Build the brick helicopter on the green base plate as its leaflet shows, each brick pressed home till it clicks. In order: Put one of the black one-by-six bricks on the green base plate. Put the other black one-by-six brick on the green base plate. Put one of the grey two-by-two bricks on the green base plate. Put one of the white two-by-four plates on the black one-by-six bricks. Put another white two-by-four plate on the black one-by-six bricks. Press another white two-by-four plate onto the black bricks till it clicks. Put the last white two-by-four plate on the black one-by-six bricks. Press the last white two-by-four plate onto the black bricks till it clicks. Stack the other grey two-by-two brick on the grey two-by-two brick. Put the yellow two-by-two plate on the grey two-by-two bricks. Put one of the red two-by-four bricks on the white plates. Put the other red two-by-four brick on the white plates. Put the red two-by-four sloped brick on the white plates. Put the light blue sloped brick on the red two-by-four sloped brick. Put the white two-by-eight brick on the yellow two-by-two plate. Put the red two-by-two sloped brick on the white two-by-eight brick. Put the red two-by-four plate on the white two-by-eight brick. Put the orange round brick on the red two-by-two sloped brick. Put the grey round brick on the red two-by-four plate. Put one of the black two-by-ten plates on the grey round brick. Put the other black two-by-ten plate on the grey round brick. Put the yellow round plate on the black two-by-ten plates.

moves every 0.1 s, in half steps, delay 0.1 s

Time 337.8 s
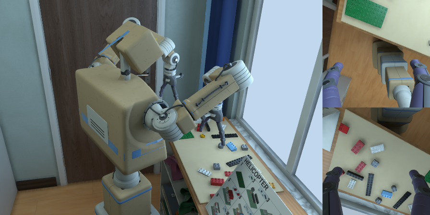C528 R564691541500600500441500581126t500426646i500574647e568597492 L515679609500600500559500419126t500575646i500426647e464589624

R498498499 L498498499
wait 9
R497492498e512516500 L497492498e505506508
R497478498e530532497 L497478498e509508517
R498464499e536536498 L498464499e512502523
R499462497e530532504 L499460497e514500523
R498470496e517522506 L497468498e515508518
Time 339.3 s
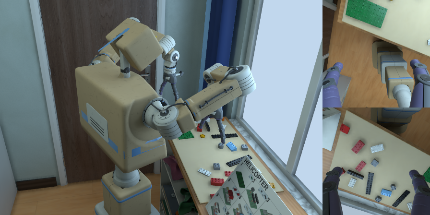C528 R564687541500600500441500581126t500426646i500574647e572601491 L515675609500600500559500419126t500575646i500426647e465589627

R497484498e506510506 Le514520515
hold
hold
hold
hold
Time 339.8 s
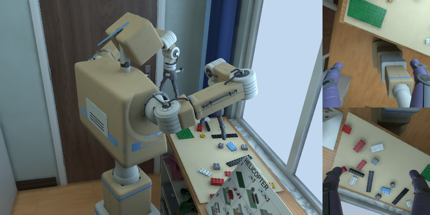C528 R564684541500600500441500581126t500426646i500574647e575604491 L515671609500600500559500419126t500575646i500426647e466592631

B500500501
B501504509
B501510523
B502516539
B502521553
B503526564
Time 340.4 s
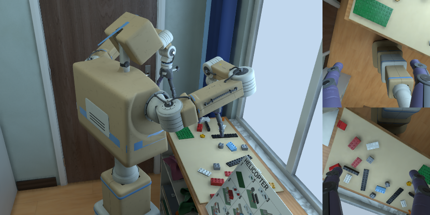C528 R561684550500600500436500577126t500426646i500574647e574604502 L507671615500600500564500423126t500575646i500426647e457592634

B503528569
B503529571
B502528568
B502525559
L499496496 B502519547
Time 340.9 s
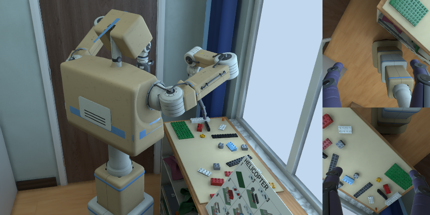C528 R542684586500600500419500559126t500426646i500574647e568604541 L474671635500600500581500441126t500575646i500426647e422591641

B502513532
B501507516
B502503511
B506504521
B512508537
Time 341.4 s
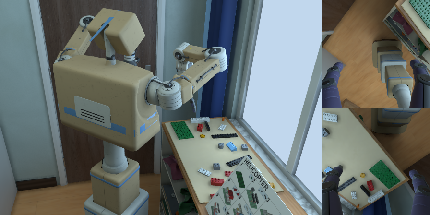C528 R532683599500600500413500550126t500426646i500574647e562604557 L459671641500600500587500450126t500575646i500426647e407591641

B516511550
B518513561
B521515569
B521515569
B520515567
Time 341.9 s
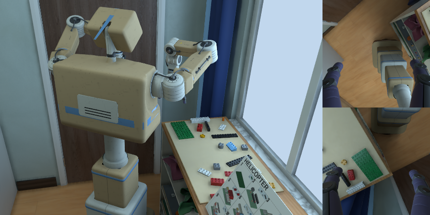C528 R515684628500600500405500530126t500426646i500574647e552604597 L435671653500600500595500470126t500575646i500426647e381591641

B518513559
B515510548
B510507533
B505504517
hold
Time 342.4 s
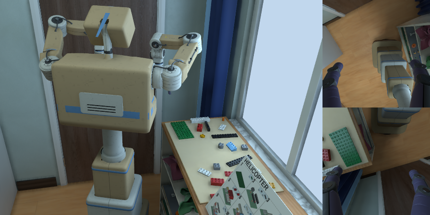C528 R498684646500600500401500513126t500426646i500574647e542604619 L414671658500600500599500487126t500575646i500426647e366591638

hold
hold
hold
hold
hold
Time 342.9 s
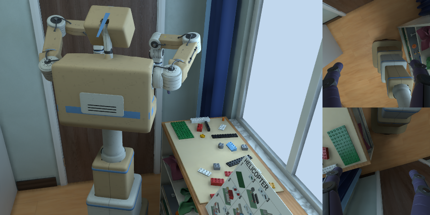C528 R497683647500600500401500512126t500426646i500574647e541604620 L414671657500600500599500487126t500575646i500426647e365591637

hold
R513502485500504500500t500503500i500497500e513496493
R530510469500510500500t500512500i500488500e527492484
R552520449500516500500e552488468
R574530435500524500500t500507502i500489503e567482452
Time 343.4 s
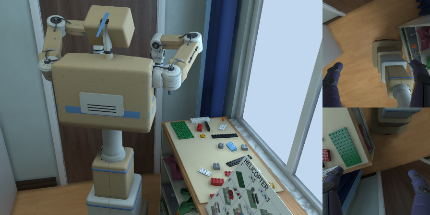C528 R500685644500600500401500516123t500430646i500569647e544603618 L414671658500600500599500487126t500575646i500426647e365591637

R585532430500528500500t500499500i500498500e573484443
R595534428500530500500t500499499i500500499e582502435
R597536431498528500500e585524430
R600538433498528500500t500502500i500498500
R598536435500528500500t500517502i500477501
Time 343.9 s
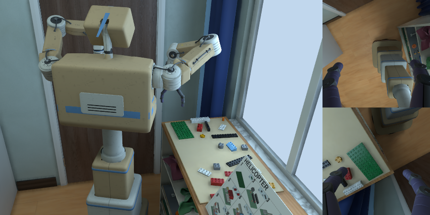C528 R526695626500600500409500541109t500436646i500561647e570605598 L414671657500600500599500487126t500575646i500426647e365592637

R598534433500526498500t500502500i500501500
R595534430500524498500t500498499i500505499
R591534429500524498500
R589534423500524498500
R587534419500522498500
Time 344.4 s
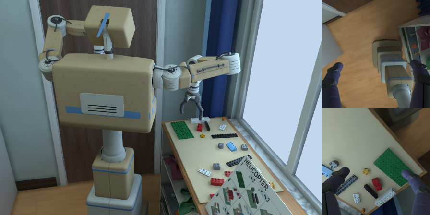C528 R549704610499600500420499560104t500439646i500560647e584616574 L414671657500600500599500487126t500575646i500426647e365592637

R581536414500522498500
R575536412500522498500e494548379
R571536406500524498500e482520383
R570534400499526496500e475492395
R570534399499526496500e471474408
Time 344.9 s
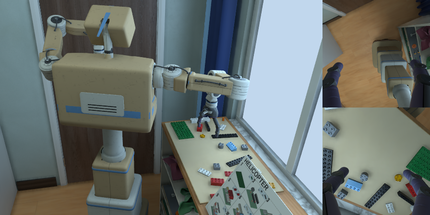C528 R570715588498600501434498575107t500438646i500561647e585630539 L414671657500600500599500487126t500575646i500426647e365591638

R566532401500526498500e469464423
R566534399500526498500
R563534398500528498500
R564534402502530498500
R563532406502530498500
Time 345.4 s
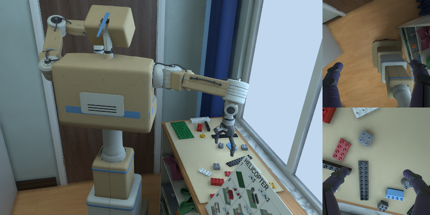C528 R589725562499600500454500589107t500438646i500561647e577625519 L414671657500600500599500487126t500575646i500426647e365591638

R559530417500526498500
R553524433500522498500e499512494
R545520445500518498500e498518500
R536514457500514498500
R524508470500508498500
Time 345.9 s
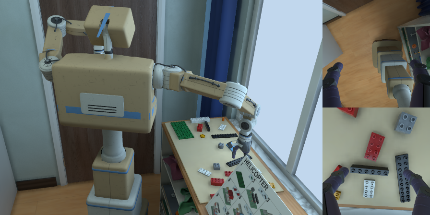C528 R606734540499600501477499597107t500438646i500561647e574627515 L414671658500600500599500487126t500575646i500426647e365591638

R515504482500506498500
R506500490
hold
hold
hold
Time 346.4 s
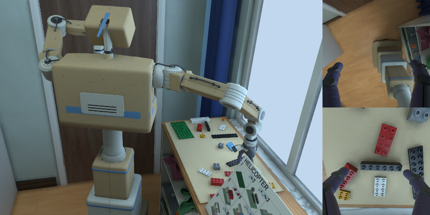C528 R609735537500600500480500598107t500438646i500561647e574628515 L414671657500600500599500487126t500575646i500426647e365592638

hold
hold
R496496499
R494494499
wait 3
R499506506
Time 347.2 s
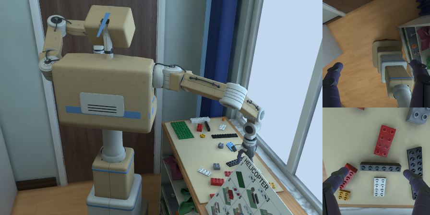C528 R609735537500600500480500598107t500438646i500561647e574627515 L414671657500600500599500487126t500575646i500426647e365592638

R499518515
R499524515
R499526506
R498520500
R498510498
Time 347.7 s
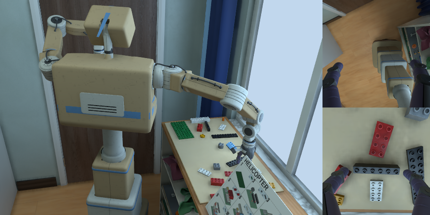C528 R609740540500600500480500598107t500438646i500561647e576631518 L414671658500600500599500487126t500575646i500426647e365592638

R498502498
hold
hold
Rt500507500i500495500
hold
hold
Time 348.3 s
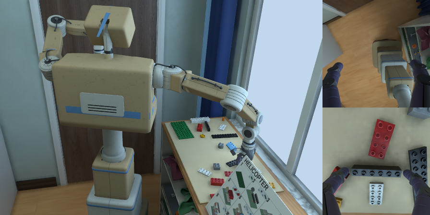C528 R609742540500600500480500598105t500439646i500561647e577632519 L414671657500600500599500487126t500575646i500426647e365592638

Ri500495500
Ri500495500
Rt500501500i500495500
Rt500503501i500492501
Rt500517500i500473499
Rt500530498i500456493
Rt500535496i500450490
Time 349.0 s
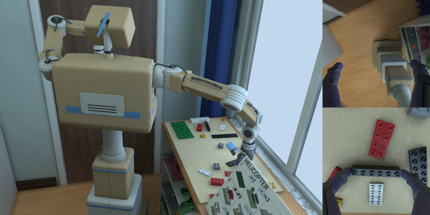C528 R609742540500600500480500598090t500445646i500552647e577631519 L414671657500600500599500487126t500575646i500426647e365592638

R498494498t500536496i500449488
R496478499500498500500t500537495
R491462506500492500500
R472456533500470500500
R450458562500446500500
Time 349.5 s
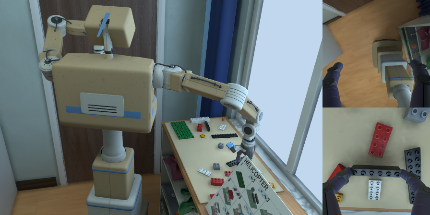C528 R608737541500600500475500597089t500447646i500552647e576629518 L414671657500600500599500487126t500575646i500426647e365592638

R435474584500428500500e512488516
R427490596500418500500
R424498603500414502500
R424500599500414502500
R423500597500416502500
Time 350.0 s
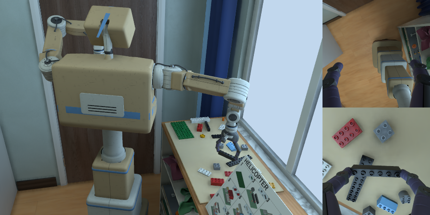C528 R590733565500600500419500558089t500447646i500552647e580626524 L414671658500600500599500487126t500575646i500426647e365592637

R424498599502414500500
R424498599502414500500
R424498599500416502500
R424500599500416502500
R426500598500416500500e499518627
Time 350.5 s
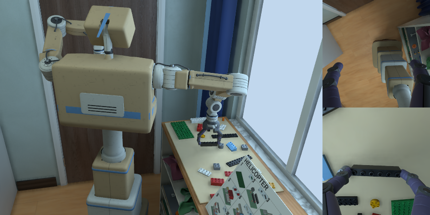C528 R570733592500600500401500483089t500447646i500552647e586629549 L414671658500600500599500487126t500575646i500426647e365592637

R425498596500416500500e485512634
R426498598502416500500
R423498597502416500500
R423498597500414500500
R427498596500418500500
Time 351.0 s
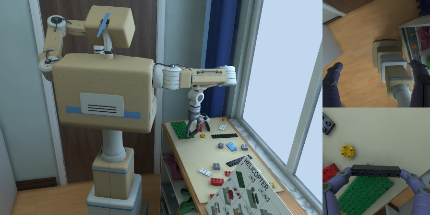C528 R550734618500600500443500418089t500447646i500552647e581633583 L414671658500600500599500487126t500575646i500426647e365592637

R429500594502420500500
R435498584502428502500e432498591
R442498572502436500500
R453500557502448500500
R463502545502460500500
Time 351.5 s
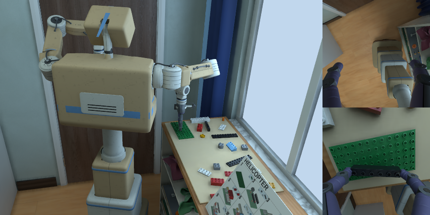C528 R533735640500600500506500400089t500447646i500552647e565633607 L414671658500600500599500487126t500575646i500426647e365591637

R476506530502474500500
R487508513502486500500
R495508503
R500506498
R500504498500500500500
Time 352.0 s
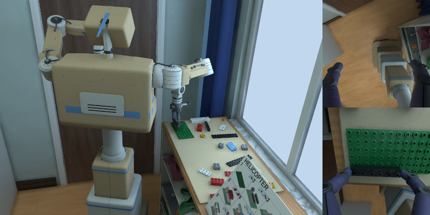C528 R529738646500600500523500403089t500447646i500552647e558635614 L414671658500600500599500487126t500575646i500426647e365591637

hold
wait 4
R499498496
hold
R499496496
hold
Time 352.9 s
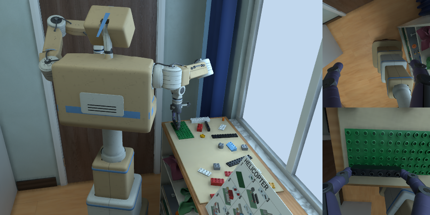C528 R529738646500600500523500403089t500447646i500552647e557635614 L414671658500600500599500487126t500575646i500426647e365591637

hold
R503498497500498498500
R509500496502496498500
R507498496502498498500
R502498498
hold
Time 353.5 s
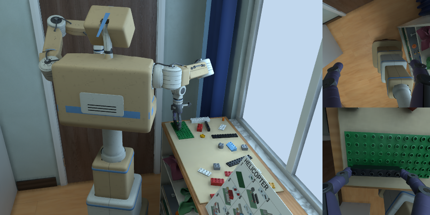C528 R530738646501600501525500403089t500447646i500552647e558635613 L414671658500600500599500487126t500575646i500426647e365591637

R497500497
hold
R500500498
R500502498
hold
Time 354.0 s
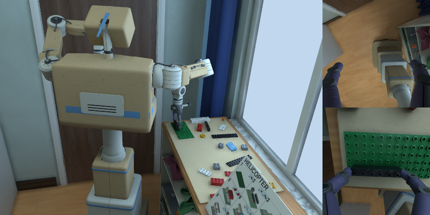C528 R530739646501600501525500403089t500447646i500552647e558635613 L414671658500600500599500487126t500575646i500426647e365591637

R500500498
hold
hold
R498504498
R497508497
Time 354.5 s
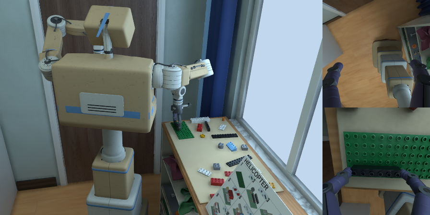C528 R530739646501600501525500403089t500447646i500552647e558636613 L414671658500600500599500487126t500575646i500426647e365591637

R499512496
R500514498
R500516498
R499516496
R499516496
